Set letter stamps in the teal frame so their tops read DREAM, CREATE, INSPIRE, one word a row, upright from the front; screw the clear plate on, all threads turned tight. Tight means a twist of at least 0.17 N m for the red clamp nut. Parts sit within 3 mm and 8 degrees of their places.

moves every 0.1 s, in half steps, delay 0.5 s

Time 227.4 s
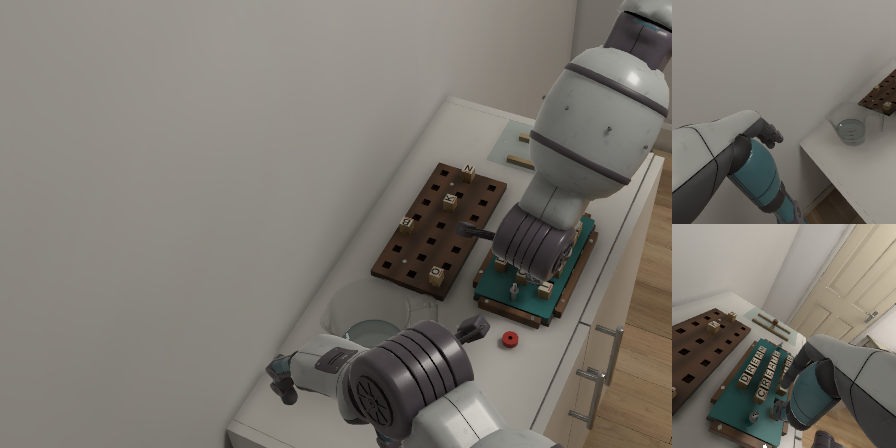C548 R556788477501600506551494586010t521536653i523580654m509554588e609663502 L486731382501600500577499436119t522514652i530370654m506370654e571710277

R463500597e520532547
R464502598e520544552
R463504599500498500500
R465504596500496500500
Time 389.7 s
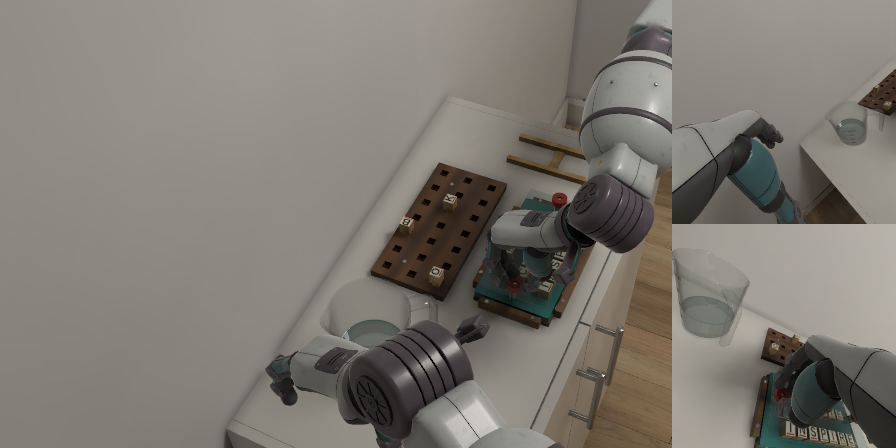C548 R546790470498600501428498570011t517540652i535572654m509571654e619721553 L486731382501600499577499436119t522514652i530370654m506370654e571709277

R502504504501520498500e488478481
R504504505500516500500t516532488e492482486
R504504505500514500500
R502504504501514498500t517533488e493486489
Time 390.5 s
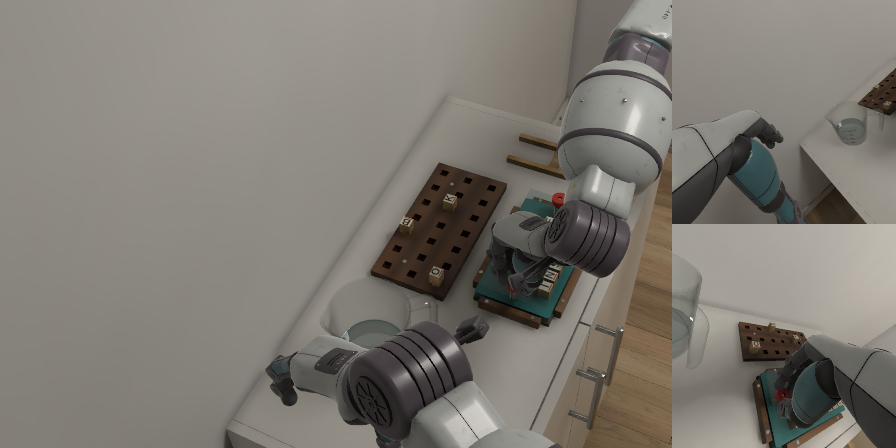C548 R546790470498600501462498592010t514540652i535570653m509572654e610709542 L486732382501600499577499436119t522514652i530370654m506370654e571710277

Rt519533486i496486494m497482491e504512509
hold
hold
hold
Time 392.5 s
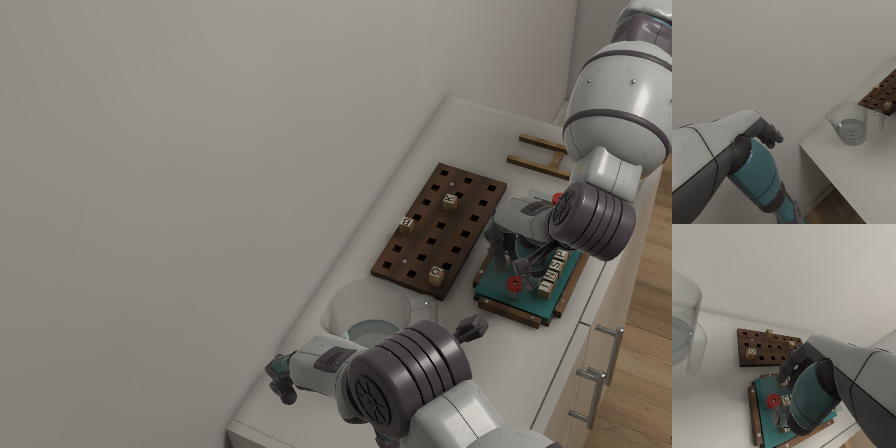C548 R546781471499600501457498590039t521527652i535587654m508586654e614700542 L486731382501600499577499436119t522514652i530370654m506370654e571710277

R562446563498474499500e631496558
R564444564498474499500
R563446566499474497500
R561446565499476497500
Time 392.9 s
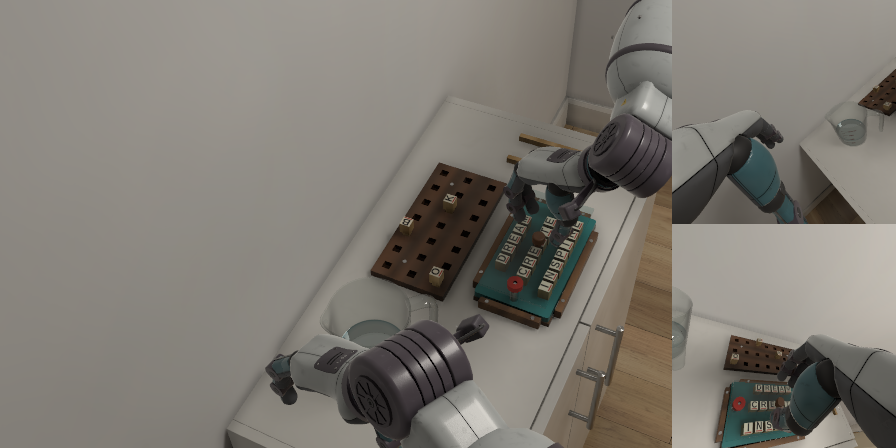C548 R557766481498600501442498581045t521525653i534591655m509590654e634693555 L486731382501600500577499436119t522514652i530370654m506370654e571710277

R557448560498478499500e616548537
R553452555498478499500e605550528
R544464547499482497500
R534470537501486498500
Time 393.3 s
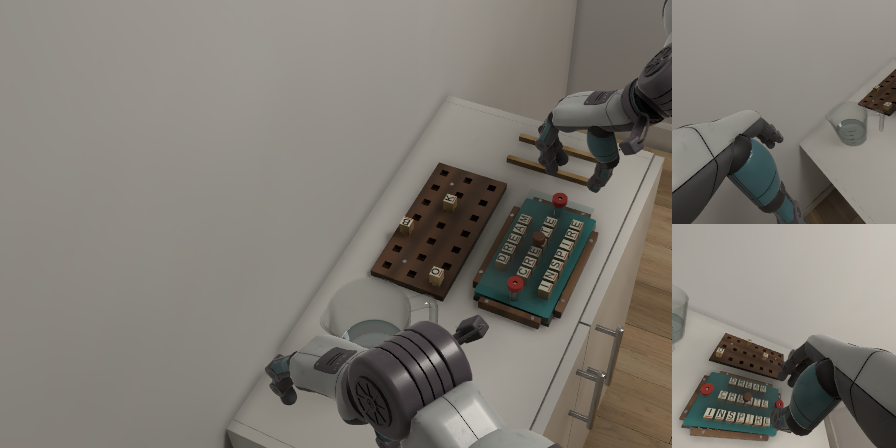C548 R570754495498600501427499569046t521525653i534591655m509591654e662692568 L486731382501600500577499436119t522514652i530370654m506370654e571709277

R522478525500490500500
R514486515498494499500
R508492510
hold
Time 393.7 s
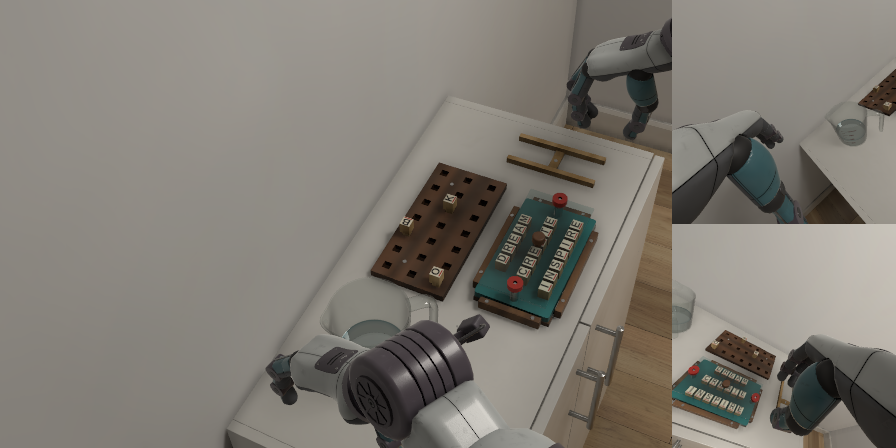C548 R583742508499600500416499555046t521525653i534591655m509591654e688700575 L486731382501600500577499436119t522514652i530370654m506370654e571710277

R502500501
R500500500
hold
hold
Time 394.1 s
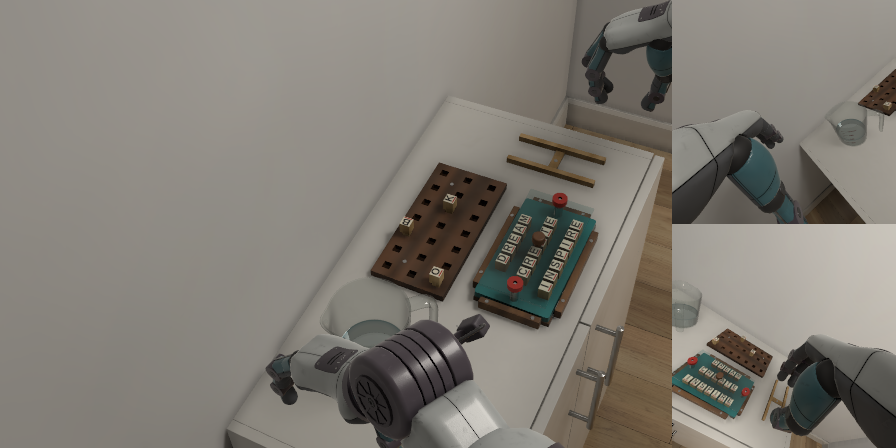C548 R589737514499600500412499548046t521525653i534591655m509591654e700704576 L486731382501600499577499436119t522514652i530370654m506370654e571710277

hold
hold
hold
hold
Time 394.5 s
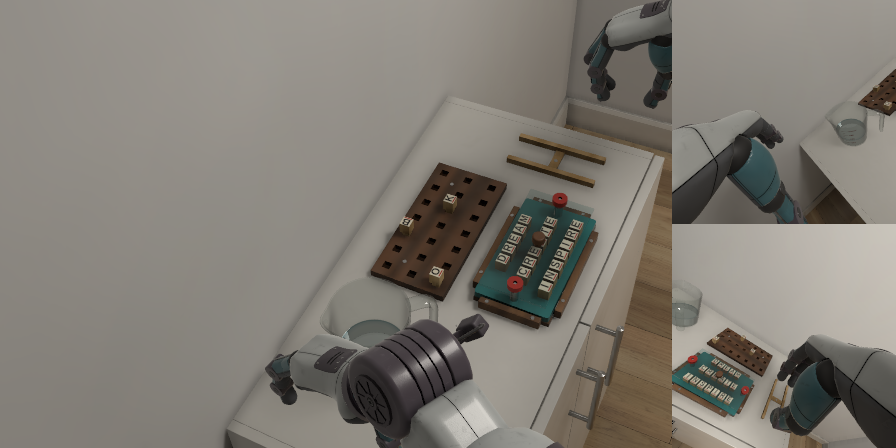C548 R589737515500600500412500548046t521525653i534591655m509591654e701704576 L486731382501600499577499436119t522514652i530370654m506370654e571710277

hold
hold
hold
hold
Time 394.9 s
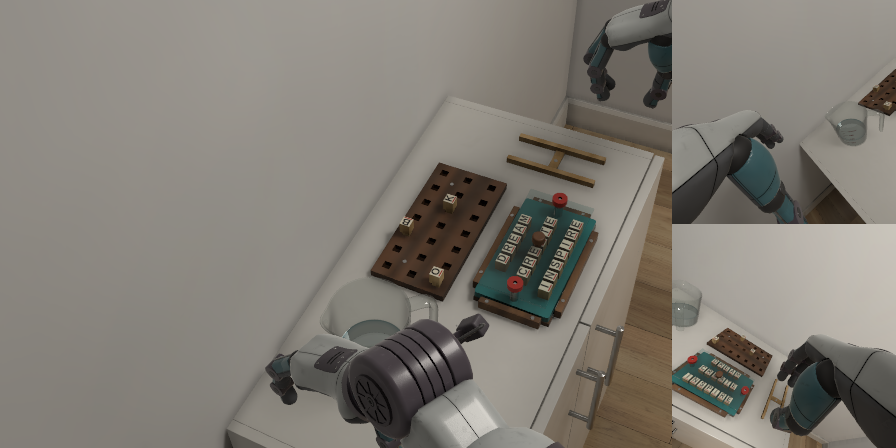C548 R589737515500600500412500548046t521525653i534591655m509591654e700704576 L486731382501600499577499436119t522514652i530370654m506370654e571710277

done
